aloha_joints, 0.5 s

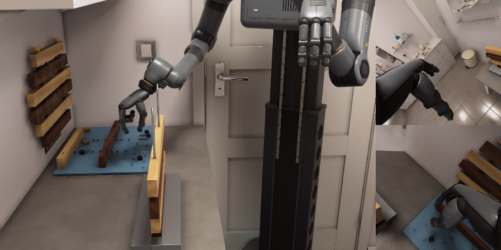R joints -24 32 -13 111 -9 -56 72, 418 -386 156, 8 8 -99, 74 -67 1, 17, tips 17 23 124, 26 69 125, 6 44 75, -13 40 67. L joints 21 8 -12 128 -10 -115 30, 509 216 464, 0 0 -100, -94 -33 0, 96, tips 17 13 122, 29 -106 123, 6 -107 125, -18 -107 121. Torso joints 896. Camera 1424 490 627, -79 -51 -33, -54 84 -2
[0.359, 0.137, -0.206, 2.236, -0.178, -2.011, 0.529, 1.00, 0.017, 0.013, 0.122, 0.029, -0.106, 0.123, 0.006, -0.107, 0.125, -0.018, -0.107, 0.121, -0.425, 0.562, -0.226, 1.933, -0.158, -0.978, 1.260, 0.17, 0.017, 0.023, 0.124, 0.026, 0.069, 0.125, 0.006, 0.044, 0.075, -0.013, 0.040, 0.067, 0.896]

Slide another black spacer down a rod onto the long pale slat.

[0.358, 0.138, -0.205, 2.234, -0.177, -2.009, 0.529, 1.00, 0.017, 0.013, 0.122, 0.029, -0.106, 0.123, 0.006, -0.107, 0.125, -0.018, -0.107, 0.121, -0.529, 0.521, -0.214, 1.692, -0.250, -0.619, 1.304, 0.17, 0.017, 0.023, 0.124, 0.026, 0.069, 0.125, 0.006, 0.045, 0.075, -0.013, 0.040, 0.067, 0.896]
